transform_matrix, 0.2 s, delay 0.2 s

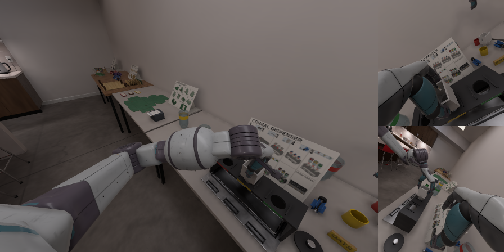R 577 -421 364, 13 22 -97, 49 83 26, 60, tips 21 3 153, 21 112 154, 8 55 93. L 621 -88 242, 13 -5 -99, -86 49 -13, 61, tips 22 -15 153, 30 -96 155, 6 -97 155. Base. Camera 197 35 683, 76 33 -56, 39 -92 0
right matrix: -0.864 0.487 0.127 0.577 0.504 0.835 0.224 -0.421 0.003 0.257 -0.966 0.364; gripper: 0.060; thumb: 0.021 0.003 0.153; index: 0.021 0.112 0.154; middle: 0.008 0.055 0.093
left matrix: -0.496 -0.859 0.127 0.621 -0.868 0.494 -0.047 -0.088 -0.022 -0.134 -0.991 0.242; gripper: 0.061; thumb: 0.022 -0.015 0.153; index: 0.030 -0.096 0.155; middle: 0.006 -0.097 0.155
base: 0.000 0.000 0.000

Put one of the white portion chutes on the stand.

right matrix: -0.864 0.487 0.127 0.578 0.504 0.835 0.224 -0.421 0.003 0.257 -0.966 0.364; thumb: 0.021 0.004 0.153; index: 0.021 0.113 0.154; middle: 0.008 0.055 0.092
left matrix: -0.496 -0.859 0.128 0.616 -0.868 0.494 -0.048 -0.086 -0.022 -0.135 -0.991 0.240; gripper: 0.046; thumb: 0.023 -0.036 0.151; index: 0.030 -0.083 0.153; middle: 0.006 -0.089 0.153
